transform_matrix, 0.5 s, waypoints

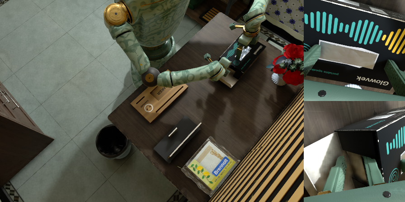R 522 134 795, -17 65 -74, -18 72 67, 30. L 516 253 852, 14 3 -99, -25 97 0, 110. Base. Camera 850 -461 1857, -34 15 -93, 55 83 -6
right matrix: -0.970 -0.177 -0.167 0.522 -0.243 0.722 0.647 0.134 0.006 0.668 -0.744 0.795; gripper: 0.030
left matrix: -0.958 -0.250 0.138 0.516 -0.248 0.968 0.032 0.253 -0.141 -0.003 -0.990 0.852; gripper: 0.110
base: 0.000 0.000 0.000

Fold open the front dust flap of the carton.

right matrix: -0.970 -0.176 -0.169 0.519 -0.244 0.722 0.648 0.115 0.008 0.669 -0.743 0.799
left matrix: -0.959 -0.249 0.134 0.516 -0.247 0.968 0.030 0.253 -0.138 -0.004 -0.990 0.847
